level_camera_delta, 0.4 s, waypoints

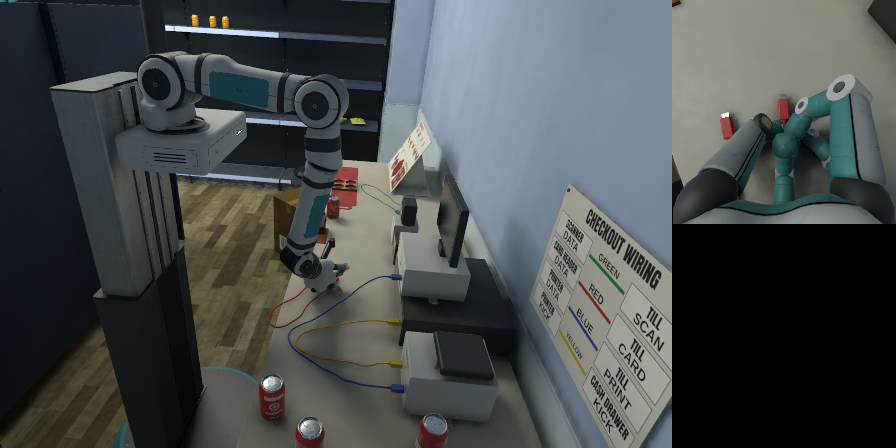R 29 755 1043, 40 72 57, 16 56 -81, 16, tips 0 17 120, 19 -10 106, 7 6 134, 13 -17 88, -7 -4 133. Base. Camera 760, 2 46 89, 100 -5 0

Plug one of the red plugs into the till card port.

R498489500501500500497t500503498i500500500m489495492r499501505l509505492 B500500500
